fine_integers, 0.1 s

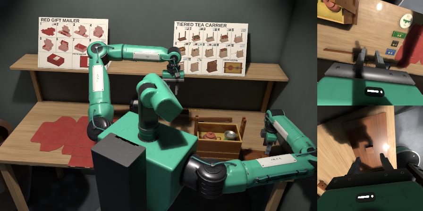R 655 -362 878, -1 -2 -100, -93 -37 1, 60. L 516 151 1135, -1 0 -100, -50 86 0, 30. Base. Camera -591 -434 1868, 72 43 -55, 52 -85 1
65540,-36150,87815,25856,-17548,78,5990,51584,15148,113513,8177,-30262,-25,2955,0,0,0

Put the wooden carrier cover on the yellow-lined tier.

65816,-36693,86988,26121,-17390,176,5990,51579,15167,113505,8174,-30258,-14,2955,-18,5,-5
